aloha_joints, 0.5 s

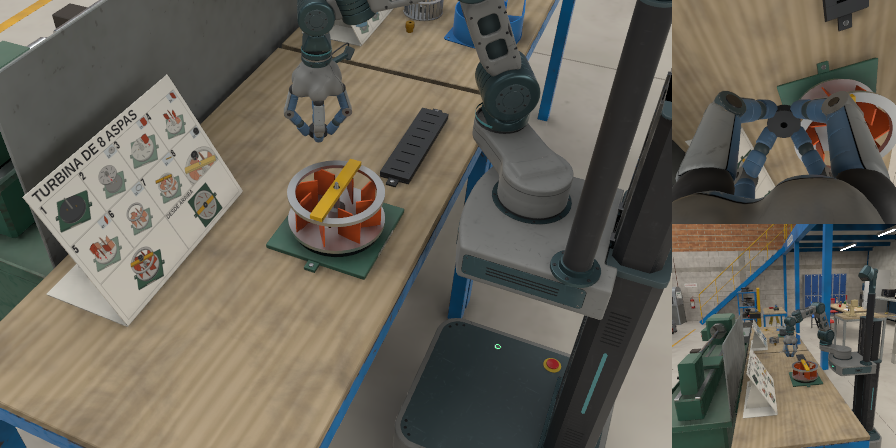R joints 49 -76 15 97 0 68 -91, 509 53 165, 1 0 -100, -48 88 0, 30, tips 0 -24 156, 24 0 156, 0 25 157, -25 0 157. Torso joints 594. Base. Camera -61 1186 1070, 31 -66 -68, -91 -42 -1
[0.851, -1.333, 0.260, 1.691, 0.002, 1.183, -1.589, 0.19, 0.000, -0.024, 0.156, 0.024, 0.000, 0.156, 0.000, 0.025, 0.157, -0.025, 0.000, 0.157, 0.594, 0.000, 0.000, 0.000]

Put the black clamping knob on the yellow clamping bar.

[0.817, -1.444, 0.204, 1.768, 0.000, 1.169, -2.417, 0.10, 0.000, 0.002, 0.141, -0.014, 0.000, 0.130, 0.000, -0.017, 0.128, 0.017, 0.000, 0.129, 0.594, 0.000, 0.000, 0.000]
